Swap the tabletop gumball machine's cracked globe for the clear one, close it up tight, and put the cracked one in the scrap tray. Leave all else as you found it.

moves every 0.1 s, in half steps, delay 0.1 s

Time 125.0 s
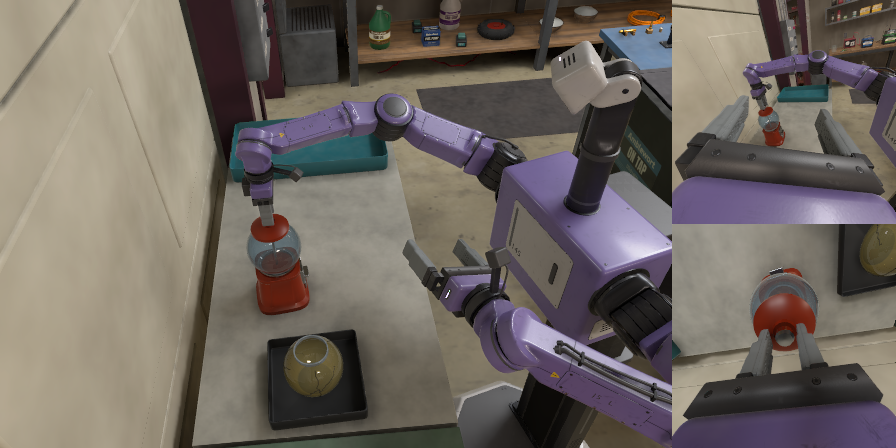C543 R439734503500600500514500401036e518684533 L526668409461507592586538534094e623683326

R501500501500368500500
R499500501500368500500
R500502500500368500500
R500502500501368501500
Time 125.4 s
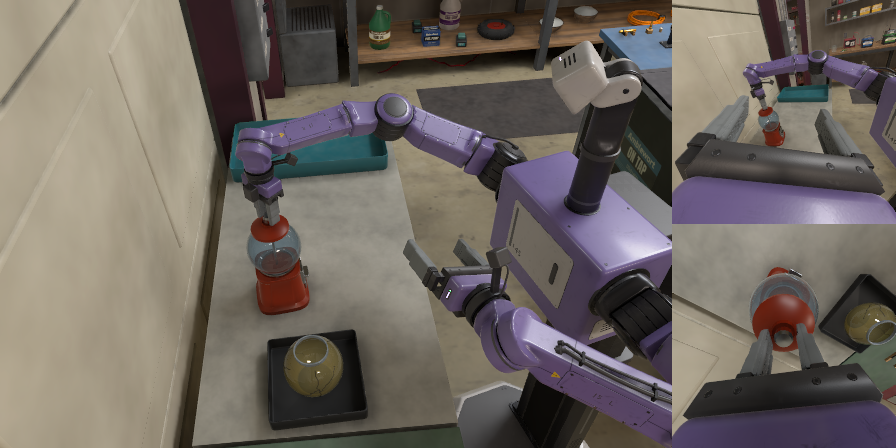C543 R440734503500600500580500439036e518684533 L527668410461507592586538534094e623683326

R500502500501366501500
R500500500501366501500
R500498500500366500500
R500498500500368500500
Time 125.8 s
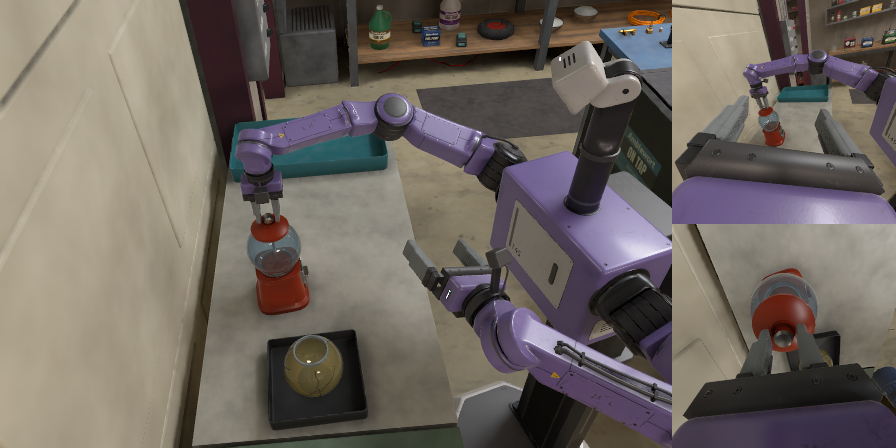C543 R439735503500600500598500518036e518683532 L527668409461507592586538534094e623683326

R500500500500368500500
R500500500500368500500
R500500500500366500500
R500498500500366500500
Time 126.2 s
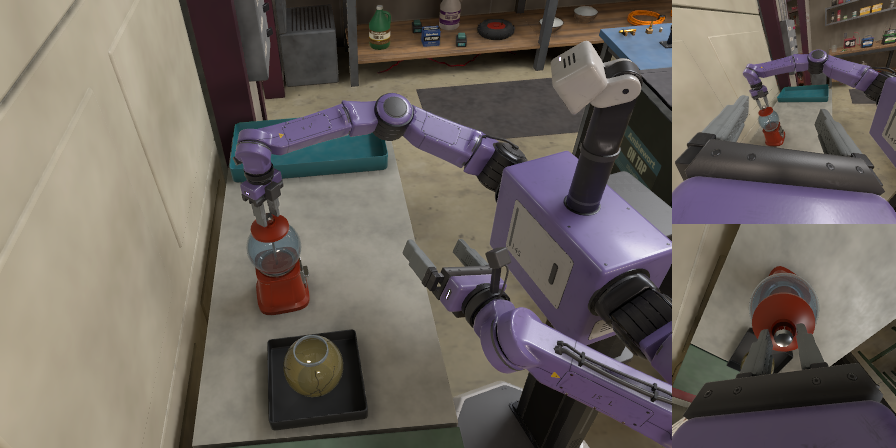C543 R439735503500600500553500585036e518683532 L527668409461507592586538534094e623683326

R500500500501366501500
R500500500500368503500
R500500500499368501500
R501498501500368500500
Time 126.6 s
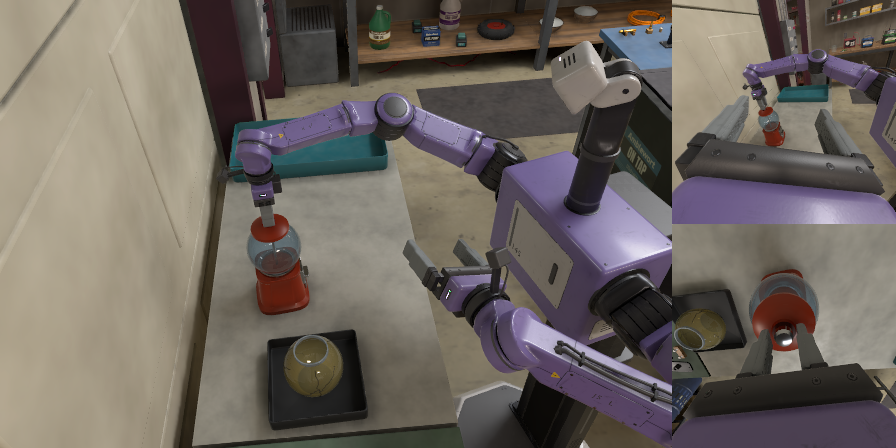C543 R439735503500600500472500596036e518683532 L527668409461507592586538534094e623683326

R499498501500366500500
R500500500500366500500
R500500500500366500500
R500500500501368501500
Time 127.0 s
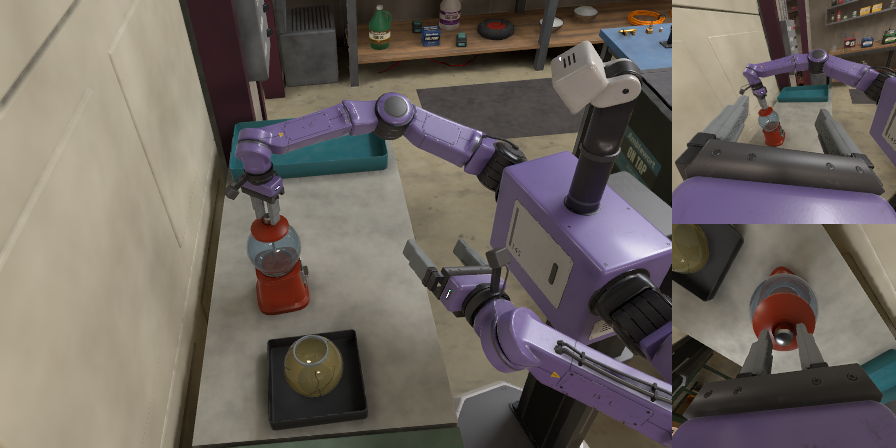C543 R439735503500600500410500544036e518683532 L527668410461507592586538534094e623683326

R499500501501368501500
R500500500500368500500
R501500501500366500500
R500500500500366500500
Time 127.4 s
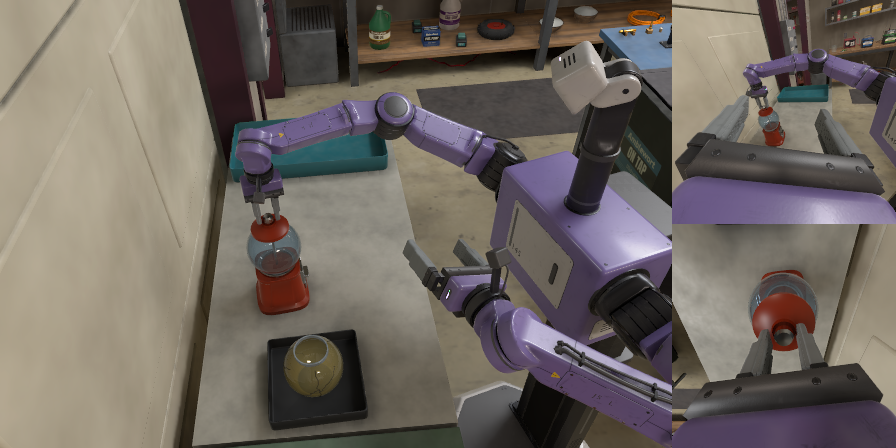C543 R439735503500600500407500463036e518682532 L527668409461507592586538534094e623683326

R500500500500374500500
R500500500500414500500
R500500500500458500500
hold
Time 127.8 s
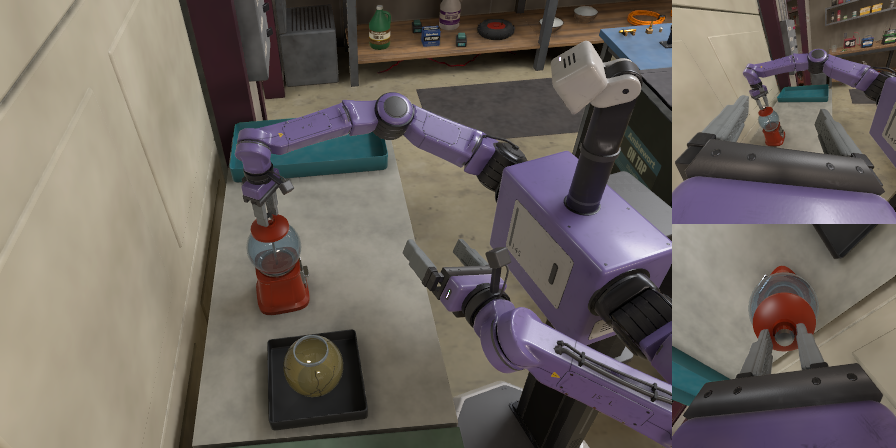C543 R439735503500600500458500409036e518682532 L527668409461507592586538534094e623683326

R500498500500498500464
hold
hold
R501500501
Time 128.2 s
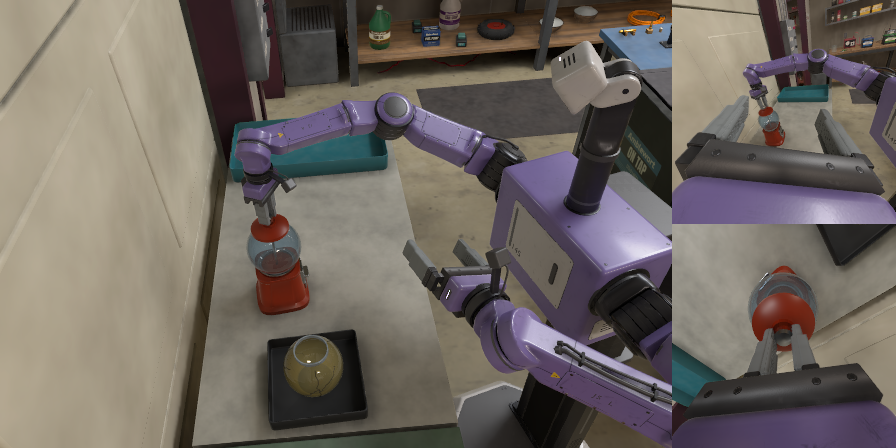C543 R439735503500600500463500407024e518682531 L526668409461507592586538534094e623683326

hold
hold
R501500501500548500500
R501500501500594500500
R501500501500626500500
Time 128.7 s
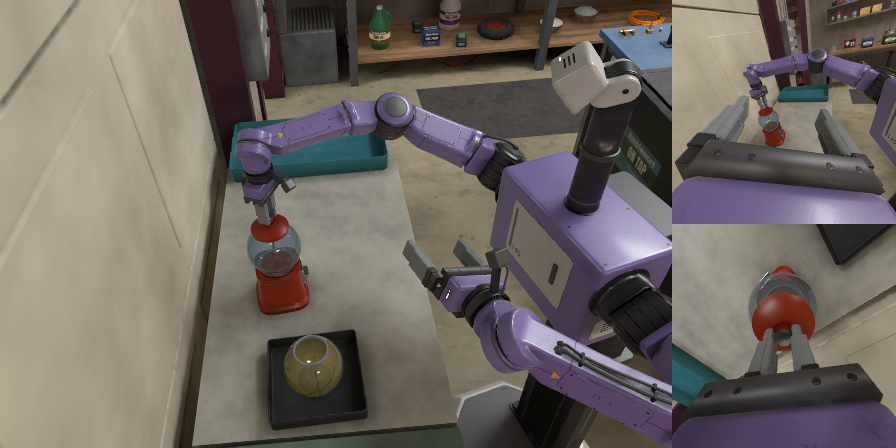C543 R439735503500600500457500410023e518682532 L526668409461507592586538534094e623683326

R501500501500632500500
R501500501500632500500
R501500501500634500500
R501500501499634499500
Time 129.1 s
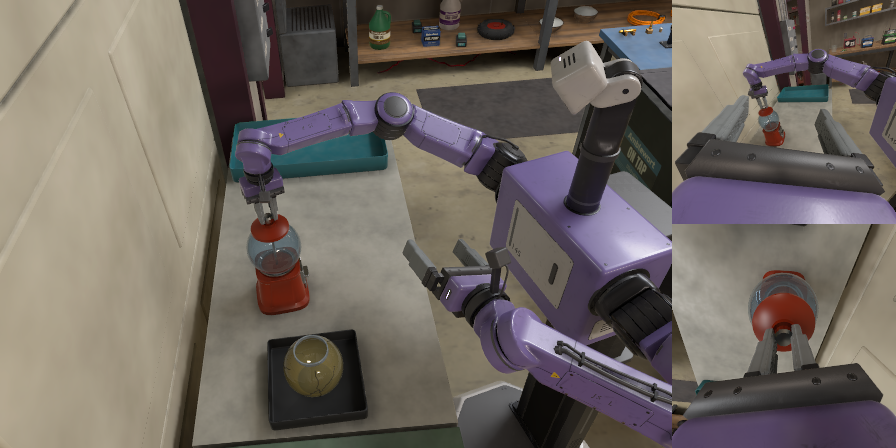C543 R439735503500600500405500469023e518682532 L527668409461507592586538534094e623683326

R500500500499634499500
R500500500499632499500
R500500500499632499500
R499500501499634499500
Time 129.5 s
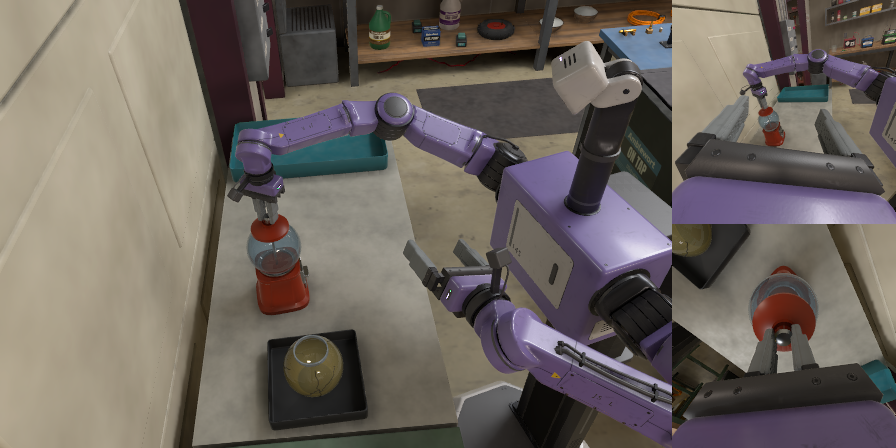C543 R439735503500600500413500549023e518683532 L527668409461507592586538534094e623683326

R499500501499634499500
R499500501497634500500
R499500501499632501500
R499500501499632501500
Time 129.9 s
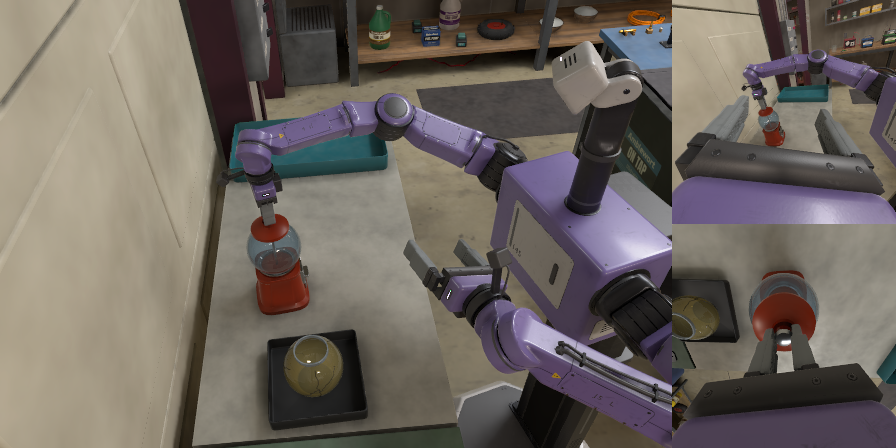C543 R439735503500600500478500598023e518683532 L527668409461507592586538534094e623683326

R499500501497634500500
R499500501497634500500
R499500501499634501500
R500500503499634501500
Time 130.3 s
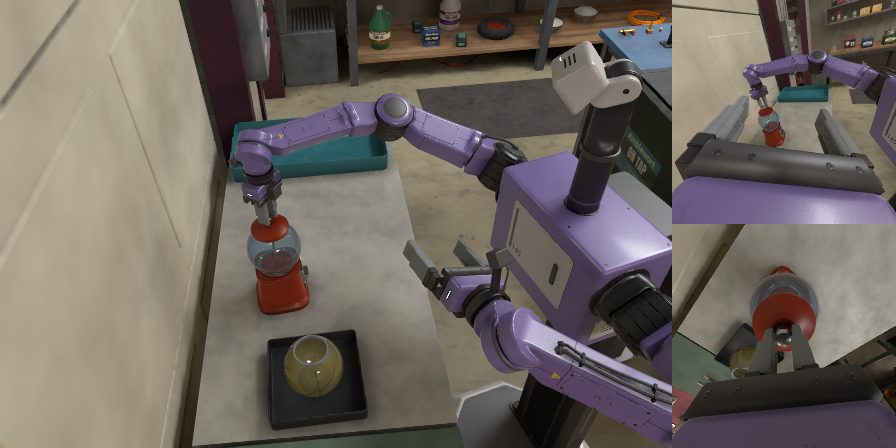C543 R439735502500600500558500582023e518683532 L527668409461507592586538534094e623683326

R500500503499634501500
R500500503499632501500
R500500503499632501500
R500500503499634501500
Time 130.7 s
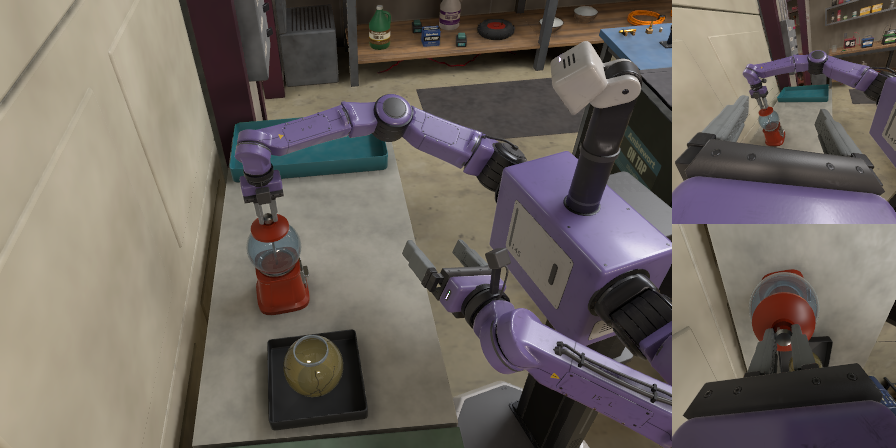C543 R439735502500600500599500512023e518684532 L526668409461507592586538534094e623683326

R500500503500634500500
R500500503500634500500e501496499
R500500503500632500500
R501500504500632500500
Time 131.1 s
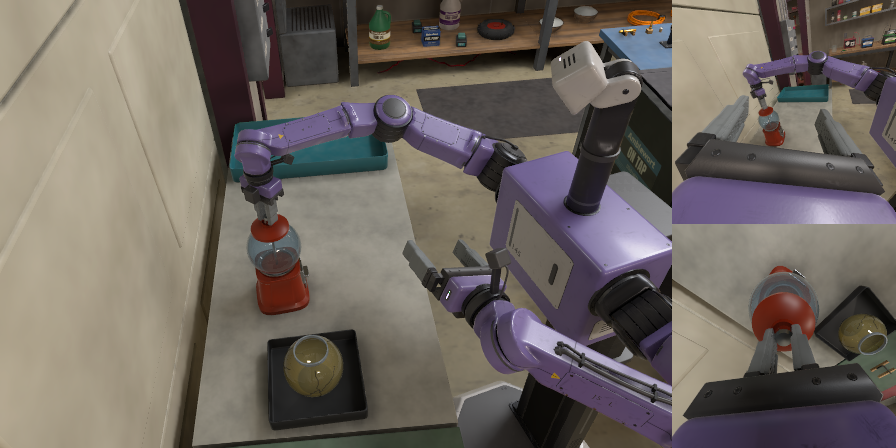C543 R439735502500600500575500434023e518684532 L526668409461507592586538534094e623683326

R501500504500626500500
R503500503500588500500
hold
hold
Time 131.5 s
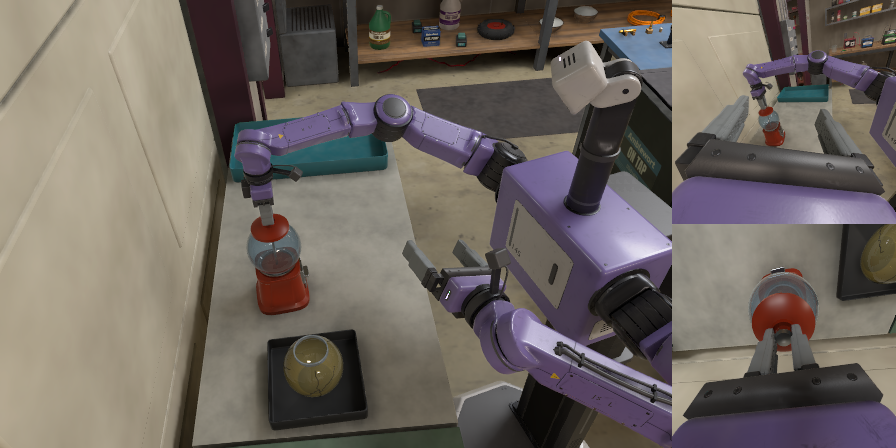C543 R439735503500600500510500400023e518684533 L526668409461507592586538534094e623683326

hold
R501500501500500500500
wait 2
R503500503500498500513
hold
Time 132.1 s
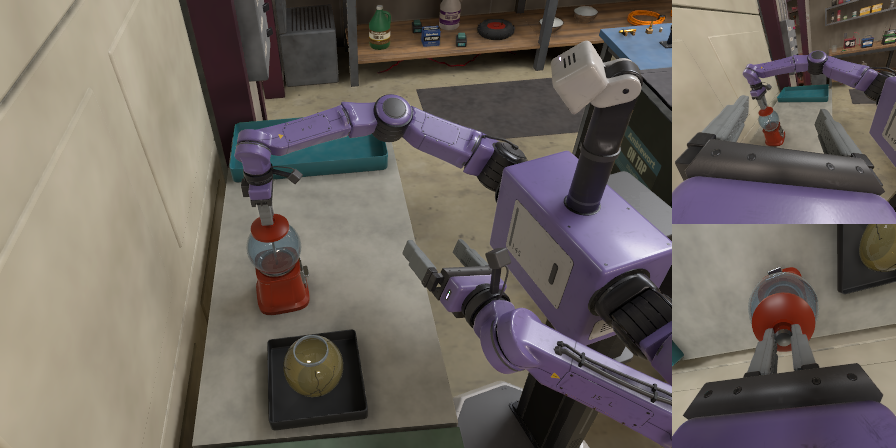C543 R439735503500600500505500400023e518684532 L526668409461507592586538534094e623683326

hold
R500498500
R499498499500492500500
R500500497500454500500
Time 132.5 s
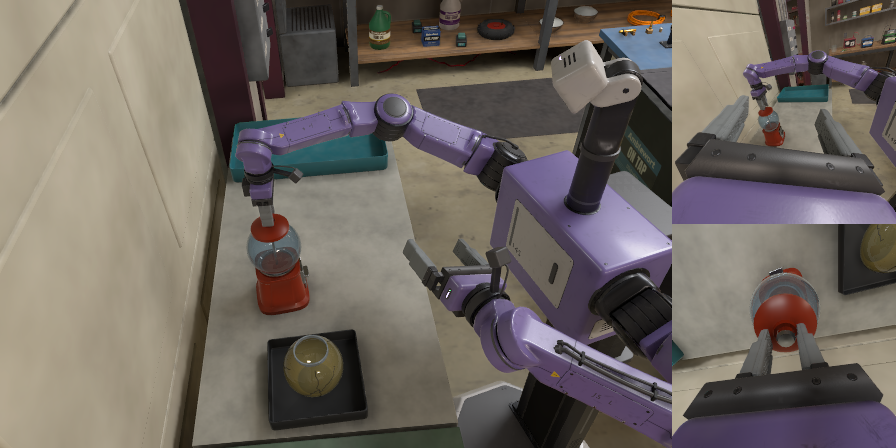C543 R439735503500600500505500400036e518684533 L527668410461507592586538534094e623683326

R501500499500410500500
R500500500500378500500
R500500503500370500500
R500500500500368500500
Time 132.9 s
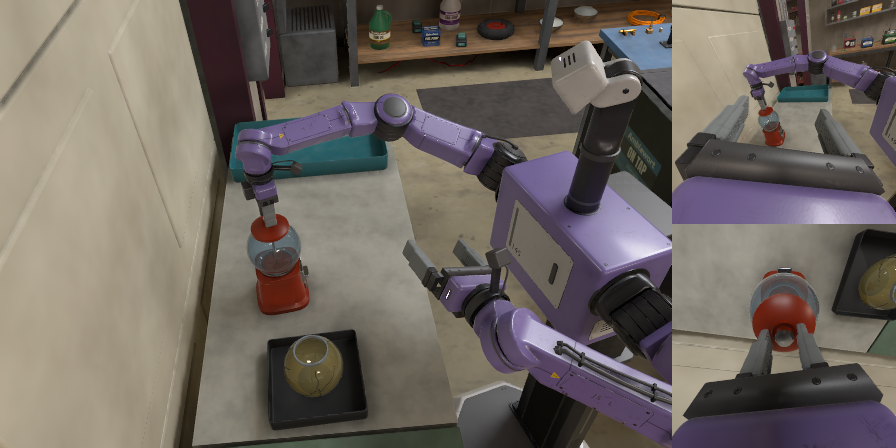C543 R439735503500600500548500412036e518684533 L527668409461507592586538534094e623683326

R500500500501368501500
R501500499501366501500
R500500500500366500500
R500500500500366500500
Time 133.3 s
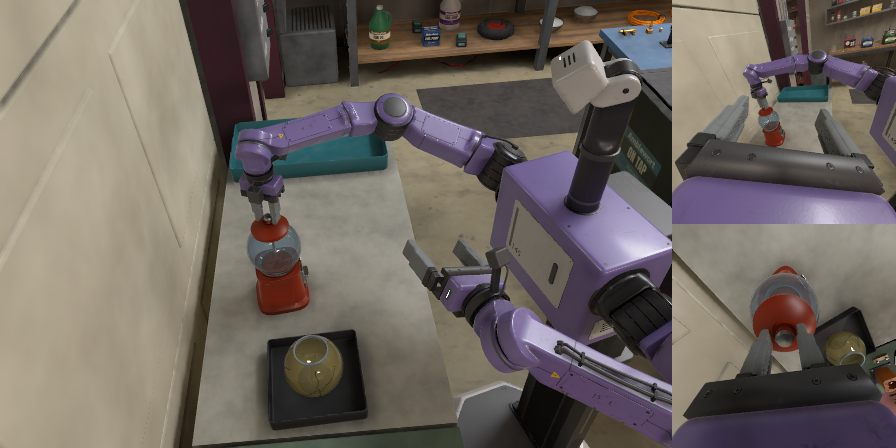C543 R439735503500600500597500477036e518683533 L526668409461507592586538534094e623683326

R500500500500368500500
R500500500501368501500
R500500500501368501500
R500498500500366500500
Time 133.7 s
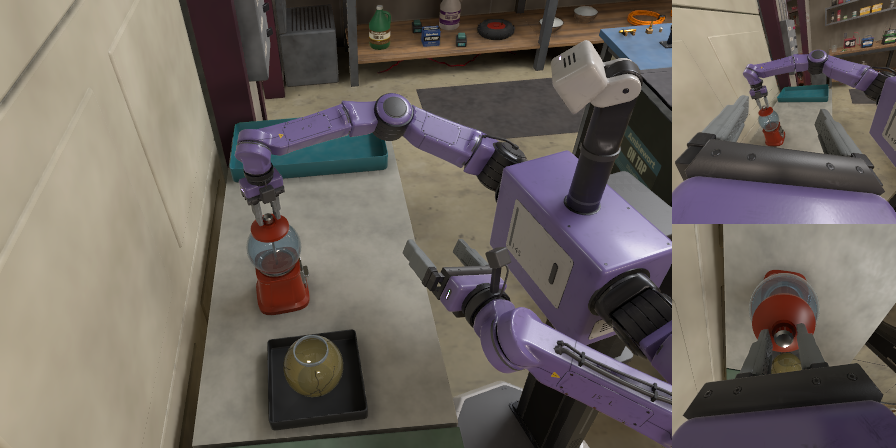C543 R439735503500600500583500556036e518683532 L527668409461507592586538534094e623683326

R500500500500366500500
R500500500500366500500
R500500500500368500500
R500498500500368500500
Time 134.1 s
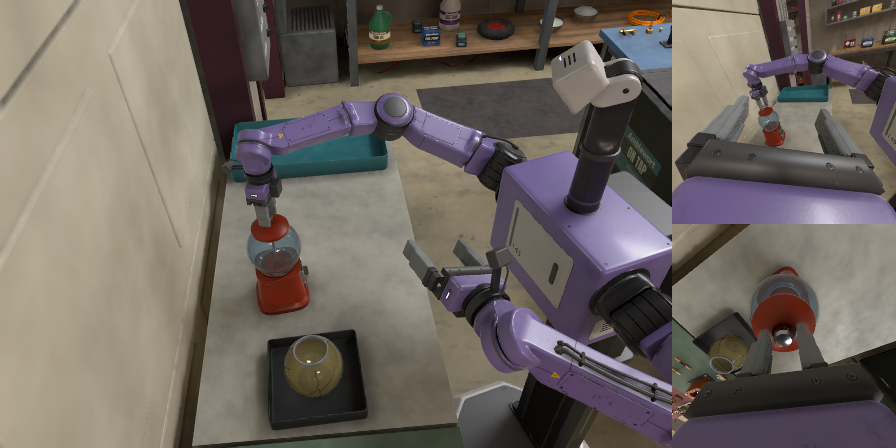C543 R439735503500600500513500599036e518683532 L527668409461507592586538534094e623683326

R500498500500368500500
R500500500499366501500
R501500501499366501500
R501500501500368500500
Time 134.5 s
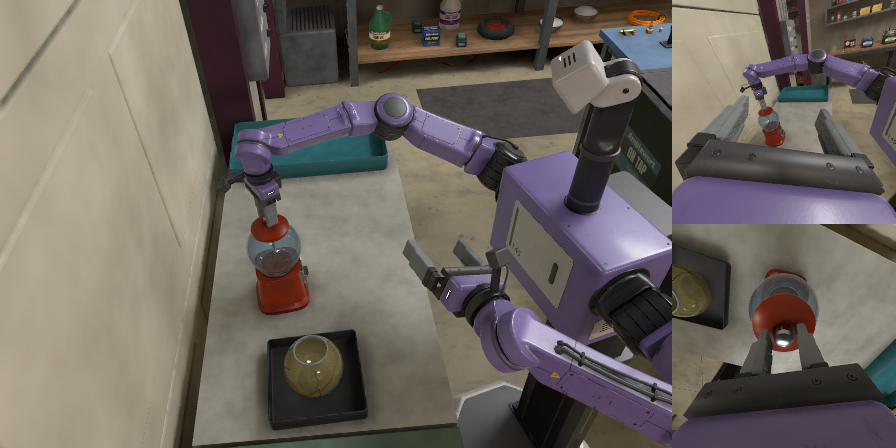C543 R439735503500600500436500577036e518683532 L527668409461507592586538534094e623683326

R501500501501368501500
R500500500501368501500
R500500500500366500500
R500498500500366500500
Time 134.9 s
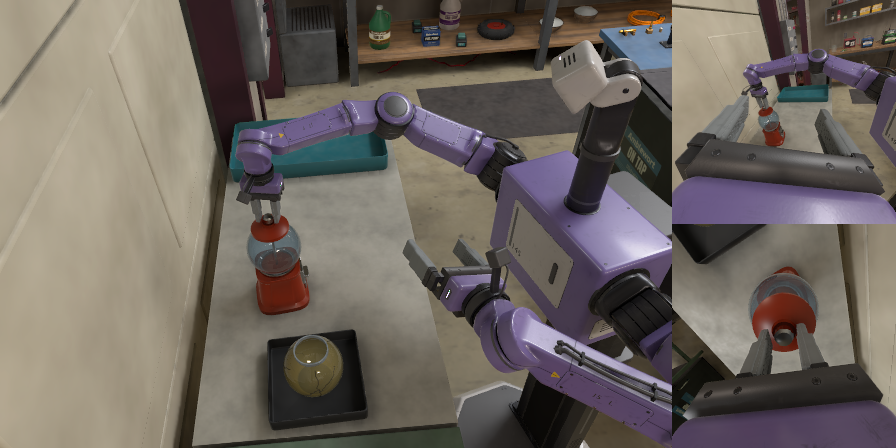C543 R439735503499600500400499504036e518682532 L527668409461507592586538534094e623683326

R500500500500368500500
R500500500500368500500
R500500500500376500500
R500500500500412500500
